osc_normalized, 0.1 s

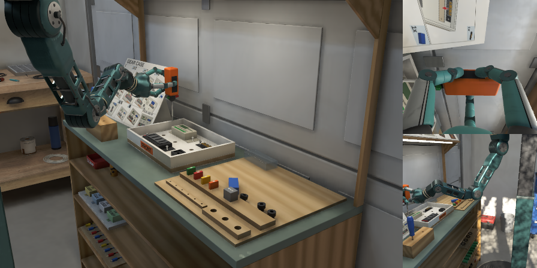R 623 336 1069, 100 0 1, -1 -49 87, 41, tips 0 -23 148, 18 10 148, -37 21 153. Base. Camera -148 -1057 1389, 52 79 -32, 83 -56 -1

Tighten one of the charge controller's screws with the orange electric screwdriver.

[0.015, -0.013, -0.016, 0.000, 0.000, 0.000, 0.65, 0.000, 0.000, 0.000, 0.000, 0.000, 0.000, 0.000, 0.000, 0.000, 0.000, 0.000, 0.000]
